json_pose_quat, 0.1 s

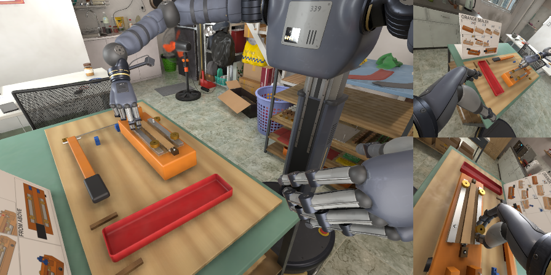R 560 -273 97, 0 -1 -100, 34 94 -1, 18, tips 15 29 124, 24 62 125, 6 64 125, -10 43 56, -22 42 50. L 516 297 256, -36 -74 -57, -93 31 18, 96, tips 15 12 123, 21 -106 124, 4 -106 125, -13 -107 122, -28 -104 102. Base. Camera 766 371 441, -51 -67 -54, -78 63 -3
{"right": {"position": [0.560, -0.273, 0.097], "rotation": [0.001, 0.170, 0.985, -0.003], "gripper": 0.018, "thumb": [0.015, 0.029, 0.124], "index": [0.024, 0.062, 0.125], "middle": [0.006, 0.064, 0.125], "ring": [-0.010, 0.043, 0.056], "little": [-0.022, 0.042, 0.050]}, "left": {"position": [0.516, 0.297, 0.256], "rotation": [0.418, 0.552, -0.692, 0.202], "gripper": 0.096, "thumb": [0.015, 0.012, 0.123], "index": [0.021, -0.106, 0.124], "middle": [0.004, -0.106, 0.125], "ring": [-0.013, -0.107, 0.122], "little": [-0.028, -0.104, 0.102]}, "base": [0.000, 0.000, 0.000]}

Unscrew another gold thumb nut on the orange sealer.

{"right": {"position": [0.563, -0.273, 0.098], "rotation": [-0.001, -0.055, 0.999, 0.001], "gripper": 0.004, "thumb": [0.014, 0.040, 0.121], "index": [0.023, 0.057, 0.124], "middle": [0.006, 0.060, 0.123], "little": [-0.021, 0.042, 0.050]}, "left": {"position": [0.517, 0.297, 0.255]}}
